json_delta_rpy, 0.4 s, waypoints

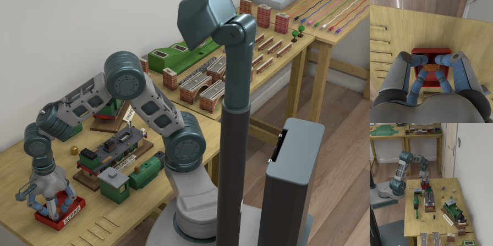R 484 84 34, 0 -1 -100, 59 -81 0, 29, tips 0 -24 157, 25 0 157, 0 24 157, -24 0 157. Base. Camera -258 888 1121, 30 -74 -60, -93 -38 -1

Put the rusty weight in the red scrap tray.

{"arm": {"position": {"x": 0.5, "y": 0.5, "z": -0.9}, "rotation": {"roll": 0.1, "pitch": -0.1, "yaw": 0.0}, "grip": 0.09, "thumb": {"thumb_x": 0.0, "thumb_y": 8.1, "thumb_z": -3.3}, "index": {"index_x": -11.1, "index_y": 0.0, "index_z": -4.8}, "middle": {"middle_x": 0.0, "middle_y": -10.4, "middle_z": -5.1}, "ring": {"ring_x": 10.4, "ring_y": 0.0, "ring_z": -5.0}}, "base": {"forward": -0.1, "left": 0.0, "turn_left": 0.0}}
